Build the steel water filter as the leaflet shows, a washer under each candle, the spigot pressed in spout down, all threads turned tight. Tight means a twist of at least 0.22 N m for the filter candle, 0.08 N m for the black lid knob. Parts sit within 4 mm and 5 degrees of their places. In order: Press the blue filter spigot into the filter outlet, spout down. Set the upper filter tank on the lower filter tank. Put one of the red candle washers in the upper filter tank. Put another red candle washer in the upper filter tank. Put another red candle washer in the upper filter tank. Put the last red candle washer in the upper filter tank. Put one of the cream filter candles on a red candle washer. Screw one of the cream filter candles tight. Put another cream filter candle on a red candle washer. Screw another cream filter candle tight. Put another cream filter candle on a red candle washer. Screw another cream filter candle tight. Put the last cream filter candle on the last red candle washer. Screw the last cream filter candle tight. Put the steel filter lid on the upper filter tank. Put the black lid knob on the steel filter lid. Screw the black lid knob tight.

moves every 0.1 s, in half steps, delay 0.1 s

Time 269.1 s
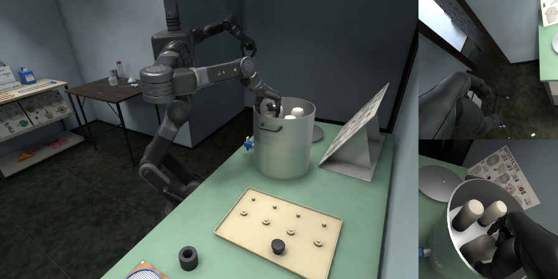C529 R551600474500600499594500533035t515513624i515583626m507544574r490540566l479539560e460548427 L554576650500600500400500497026t515474624i524433625m506433625r490459566l479461560e473547702

R502498498502410498500
R504498499502406500500
R504498501502400500500
R504498503502390500500t500501500
R504498503500384500500
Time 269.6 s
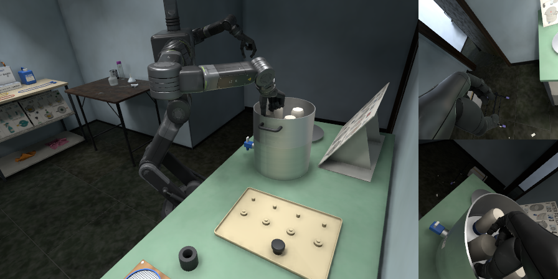C529 R551600474500600500540500592039t515510625i515583626m507544574r490540566l479539560e474544428 L554576650500600500400500497026t515474624i524433625m506433625r490459566l479461560e474547702

R504498503500380500500
R502500502500380500500e612472533
R500500502500380502500
R500498502498380500500
R500498502498380500500e590478546
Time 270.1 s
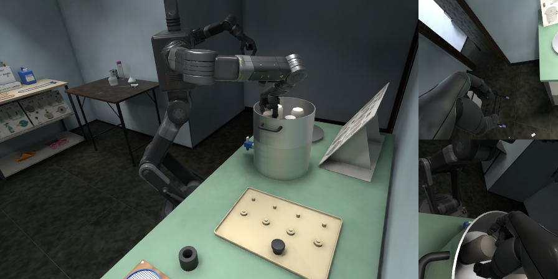C529 R551600474500600501442499582038t515510625i515583626m507544574r490540566l479539560e499538435 L554576650500600500400500497026t515474624i524433625m506433625r490459566l479461560e474548702

R498500500498380502500
R498498500498378502500e564480542
R498500500498400502500t500503500i500496500
R500498500498438500500
R498498498498472500500i500496500
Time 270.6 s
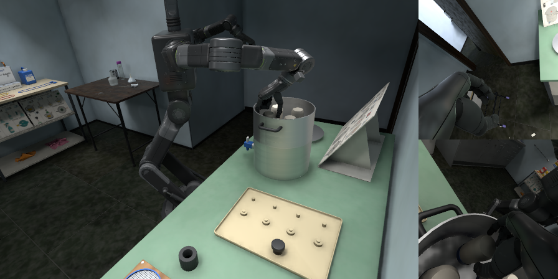C529 R551600475499600501400499501036t515512625i515581626m507544574r490540566l479539560e512535443 L554576650500600500400500497026t515474624i524433625m506433625r490459566l479461560e474547702

Rt500503500i500495500
Ri500495500
Rt500504499i500494499
R500500500t500504499i500499499
Rt500501500i500498500
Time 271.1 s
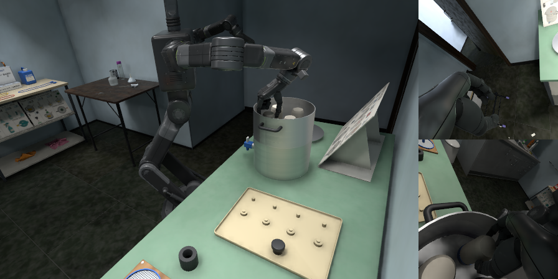C529 R551600474499600500400499494029t515515625i515576625m507544574r490540566l479539560e513535443 L554576650500600500400500497026t515474624i524433625m506433625r490459566l479461560e474547702

Rt500505499i501493499m500500499r500500499l500500499
Rt500510499i501487498m500500497r500500497l501500497
R498500498t500512498i501485497
Rm500500497r500500497l501501497
Rt501513498i502486498m500500497r500500497l501500497
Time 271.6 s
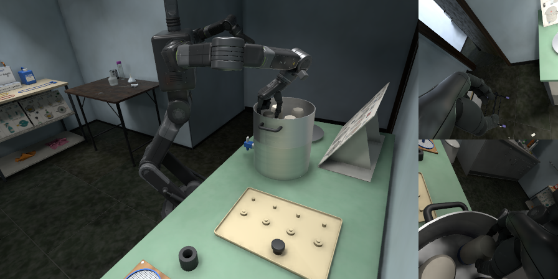C529 R551600474499600500400499494028t515517624i514574625m507544571r490540563l479539557e512535443 L554576650500600500400500497026t515474624i524433625m506433625r490459566l479461560e474547702

Rm500500497l500500498
Rm500500497r500500497l500500498
R500498498500508500500
R500500498500546500500m500500497r500501497l500501498e485502490
R500500498500590498500
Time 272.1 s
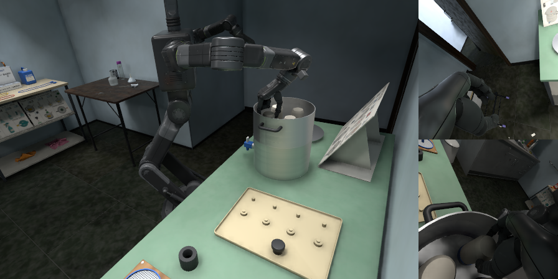C529 R551600474499600500400499499027t515517624i515574625m507544567r490540559l479540554e512535443 L554576650500600500400500497026t515474624i524433625m506433625r490459566l479461560e474548702

R500500498500616498500m500500497l500501498e449508466
R500500498500620500500
R500500498500620500500m500501498r500501499l500501499
R500500498500622498500
R500500498500624498500
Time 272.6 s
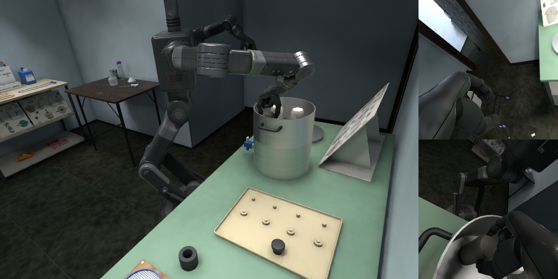C529 R551600474499600500443500582028t514517624i515575625m507545563r490541557l478541551e495539433 L554576650500600500400500497026t515474624i524433625m506433625r490459566l479461560e474548702

R501500496502622498500t503512498r499501499
R499500496502622498500
R498500498500620498500
R498500498500612500500
R498500498500604500500
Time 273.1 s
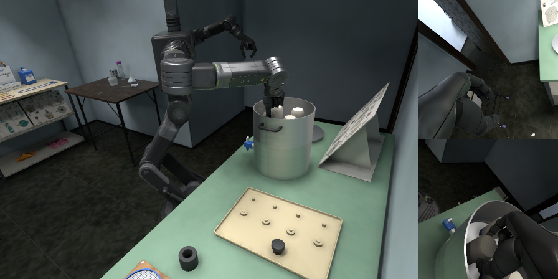C529 R551600474500600500542500591028t514517624i515575626m507545563r490542556l478542551e469546427 L554576650500600500400500497026t515474624i524433625m506433625r490459566l479461560e474548702

R498500498500596498500e437524500 Le500500498
R498500500498592498500
R498500500500588500500
R498500500500588500500
R498500500500588500500
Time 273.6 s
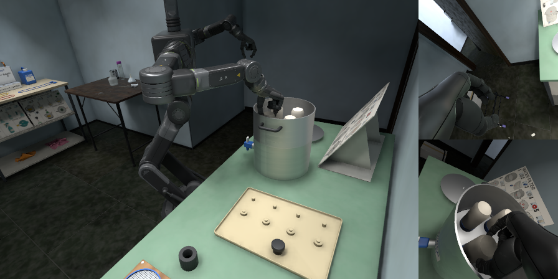C529 R551600474500600501595500533027t515518624i515575626m507545563r490542556l478542551e460549427 L554576650500600500400500497026t515474624i524433625m506433625r490459566l479461560e474548702

R498500500498592500500
R498500500498598500500
R498500502498602500500
R500500502500610502500e623460515 Le500500502
R500500502500616502500
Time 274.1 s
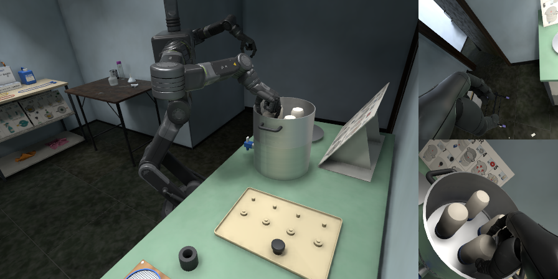C529 R551600474501600500588499453027t516518624i515575626m507545563r490542556l478542551e477544428 L554576650500600500400500497026t515474624i524433625m506433625r490459566l479461560e474548702

R500498500498620502500e645452545
R500500502498620502500
R500498502498622502500
R500500502500622502500t502511499i501488498r500501500e591478552
R500498502500588502500t501505499i500494499
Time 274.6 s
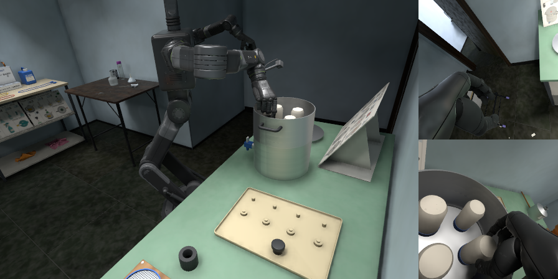C529 R551600474501600500504500400028t515517624i515574626m507545563r490542556l478542551e506536439 L554576650500600500400500497026t515474624i524433625m506433625r490459566l479461560e474547702

R500498500498544502500t500499500i501500500r500499500
Ri500501500r500499500
Rt500499500i500502500
Rt501498500i500502500
Rt501496500i500504500
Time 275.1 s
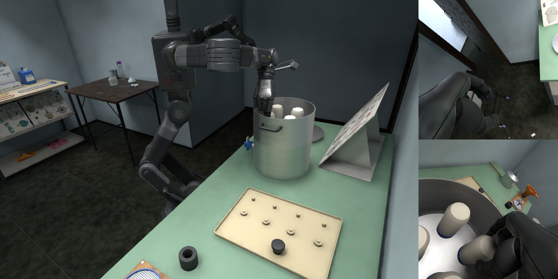C529 R551600474500600499475499403031t515515624i515577626m507545563r490542556l478542551e510535441 L554576650500600500400500497026t515474624i524433625m506433625r490459566l479461560e474548702

R500498500t500495500i500506500m500499505r500500503l500499501
Rt500497500m500499506r500499504l501498505
Rm500500506r500499507l500499504
R498498500500498500500m500500506
R498500500502468500500m500499505r500499505l500500502e485494492
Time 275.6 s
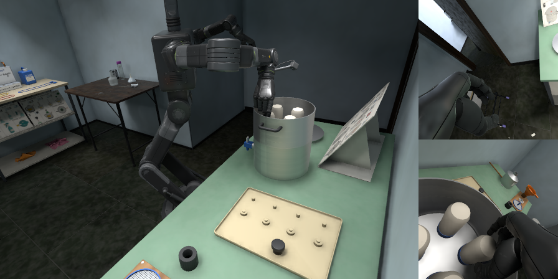C529 R551600474500600499475499403038t515510624i515583626m507544569r490541562l478540555e510535441 L554576650500600500400500497026t515474624i524433625m506433625r490459566l479461560e474548702

R500500498502424500500r500500502
R500498498500392500500m500500502r500500502
R498498498500382500500l500500502
R498498500500380498500
R498500500500380498500
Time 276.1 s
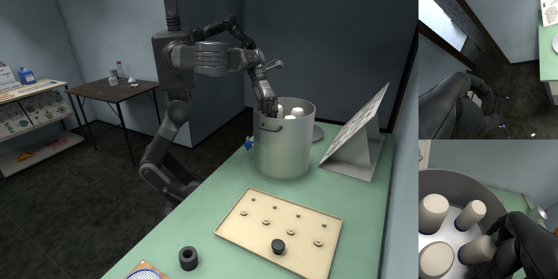C529 R551600474499600500547500412038t516510624i515583626m507544574r490540566l478540558e492538432 L554576650500600500400500497026t515474624i524433625m506433625r490459566l479461560e474547702

R498498500500382498500l501500501
R500498500500386498500
R502498498500392498500l501499501
R502498498502402498500e417534499
R502498498502410498500t499500500
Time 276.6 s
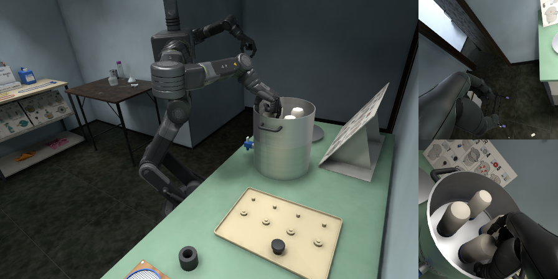C529 R551600474500600499599500489036t516512624i515583626m507544574r490540566l479539560e464548427 L554576650500600500400500497026t515474624i524433625m506433625r490459566l479461560e474547702

R500500498502412498500t498498500
R500498498502412498500
R502498498502412498500
R502498500502410500500t499497500
R504498501502406500500
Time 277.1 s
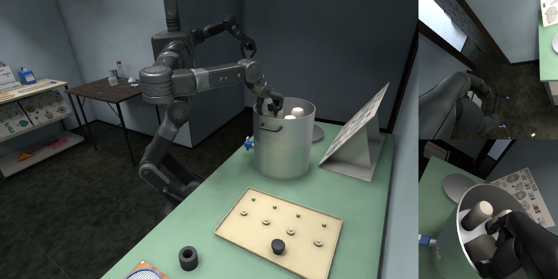C529 R551600474500600499579500561037t515511624i515583626m507544574r490540566l479539560e463548427 L554576650500600500400500497026t515474624i524433625m506433625r490459566l479461560e474548702

R504498501502398500500t501500500
R504500501502390500500
R502498502500382500500e605464516 Le500500502
R502498502500380500500
R502498502500380500500
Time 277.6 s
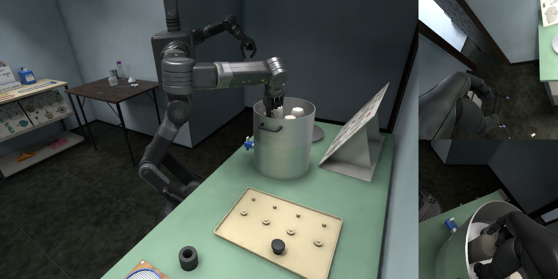C529 R551600474500600500498500600038t515510624i515583626m507544574r490540566l479539560e485540430 L554576650500600500400500497026t515474624i524433625m506433625r490459566l479461560e474548702

R500500502500380500500e607472541
R500500502500380500500 Le500494502
R500498502498380500500
R498498502498380502500e572482543
R498500500498380502500t500501500
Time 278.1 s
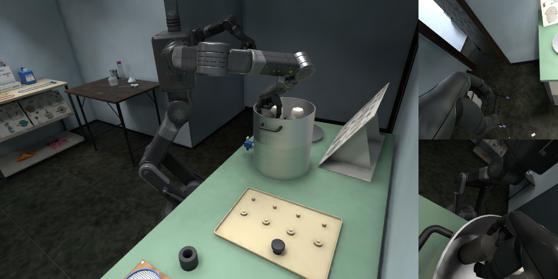C529 R551600474500600501413499550038t515510624i515583626m507544574r490540566l479539560e507535440 L554576650500600500400500497026t515474624i524433625m506433625r490459566l479461560e474547702

R500500500498404502500t500505500i500495500e542486531
R500500500498442500500
R498498498498476500500t500505500i500495500
R498498498498492500500t500504500i500495500
Ri500495500
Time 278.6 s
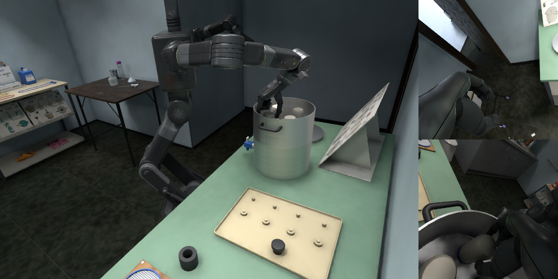C529 R551600474499600501400499495030t515516624i515577626m507544574r490540566l479539560e513533444 L554576650500600500400500497026t515474624i524433625m506433625r490459566l479461560e474547702

Rt500504500i500498500
Rt500503500i500496499
R498500500500512500500t500508499i500491498m500500497r500500497l500500498
R498500498500552500500t500512498i501486497l501500497
R500500498500592498500t501512498m500500497r500500497e465508474
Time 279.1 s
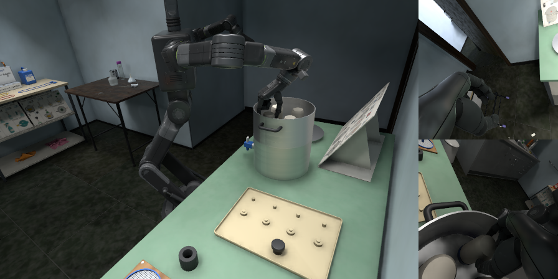C529 R551600474499600500400499501027t515517624i515575625m507544573r490540565l479539559e512534443 L554576650500600500400500497026t515474624i524433625m506433625r490459566l479461560e474547702

R500498498500614500500t501513498m500500497r500500497l501501497
R500498498500620500500i502487498m500500497r500500497
R500500498500622500500m500500497r500500497l500500498e416518455
R498498498500622498500t502512498m500500497r500500497l500500498
R498498498500622498500
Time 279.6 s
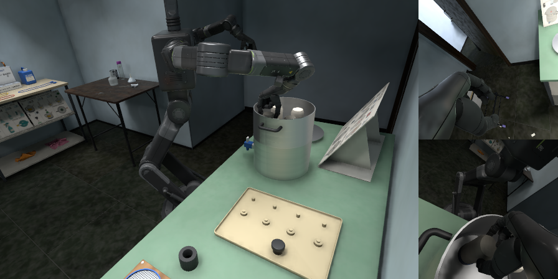C529 R551600474499600500445500584026t514518624i516575625m507544568r490540560l479540555e495538433 L554576650500600500400500497026t515474624i524433625m506433625r490459566l479461560e473547702

R498500498500622498500t503512498m500500497r500501497l500501498
R498500498502622498500
R496498497500620498500
R496498497500610498500m500501498r500501499l500501499
R498500500500602498500e421532500
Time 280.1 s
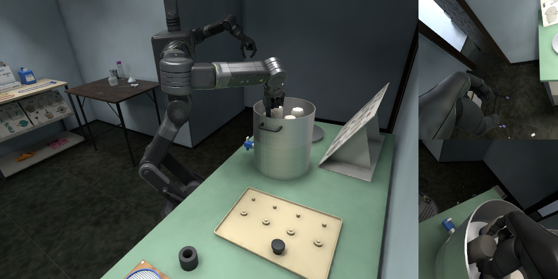C529 R551600474500600500544500590026t514519624i516576625m507544564r490541557l479541552e469546427 L554576650500600500400500497026t515474624i524433625m506433625r490459566l479461560e473547702

R498500500500596500500
R496500499500592500500r499501499
R496500499498590500500
R498500502498590500500e496506501
R498500502498590500500
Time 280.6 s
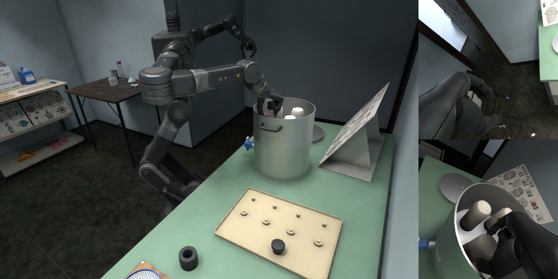C529 R551601474500600501596500530026t515519624i516576625m507545563r490542556l478542551e460549427 L554576650500600500400500497026t515474624i524433625m506433625r490459566l479461560e474547702

R498498502498592500500
R498500502498596500500
R500498502498598500500
R500498502498580500500
R500498502498554502500
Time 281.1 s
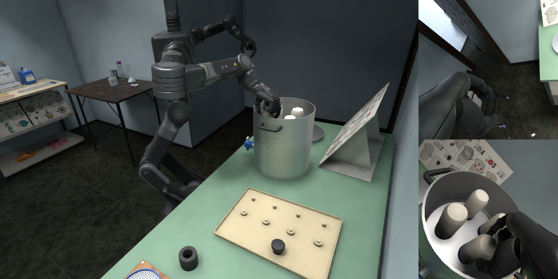C529 R551601474501600501588499452026t515519624i516576625m507545563r490542556l478542551e476544428 L554576650500600500400500497026t515474624i524433625m506433625r490459566l479461560e474547702

R500498500498526502500
hold
hold
R498498500500502500500t503514498i501483497r500501500
R500500500500510500500t504526493i503472492m500500501r500500501
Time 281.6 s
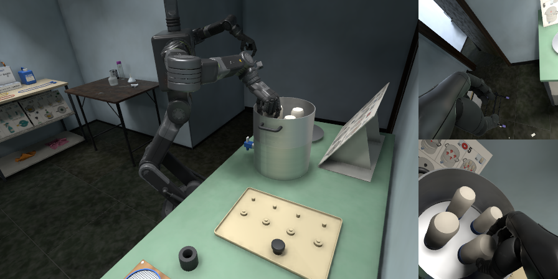C529 R551601474501600500578499437027t515519624i516576625m507545563r490542556l478542551e481542429 L554576650500600500400500497026t515474624i524433625m506433625r490459566l479461560e474547702

R500502502500518500500t504536488i504462486
R500502502500524502500t504537488r500501500
R500504502500526502500i502462486m500500499r500501499
R502504502500526502500i499461485
R502502502500526500500t508537487
